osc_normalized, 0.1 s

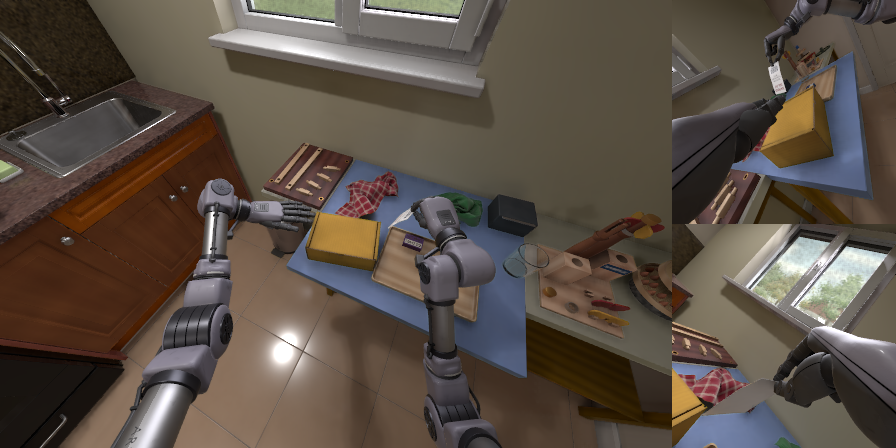R 608 -274 228, 69 0 -73, 72 7 69, 0, tips 15 40 124, 21 50 125, 5 45 62, -12 43 56, -28 40 50. L 655 111 114, 2 -32 -95, -7 94 -32, 29, tips 56 -104 74, 30 -143 97, 5 -153 102, -20 -144 98, -44 -122 85. Base. Head -6 54. Camera 233 -8 718, 58 -6 -81, -11 -99 0

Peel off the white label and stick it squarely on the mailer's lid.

[0.021, 0.125, 0.003, -0.007, -0.012, 0.107, 1.00, 0.000, 0.000, 0.000, 0.000, 0.000, 0.000, 0.000, 0.000, 0.000, 0.000, 0.000, 0.000, 0.000, 0.000, 0.000, 0.000, 0.000, 0.000, 0.000, 0.000, 0.000, 0.39, 0.000, 0.000, 0.000, 0.000, 0.000, 0.000, 0.000, 0.000, 0.000, 0.000, 0.000, 0.000, 0.000, 0.000, 0.000, 0.000, 0.000, 0.000, 0.000, 0.000]
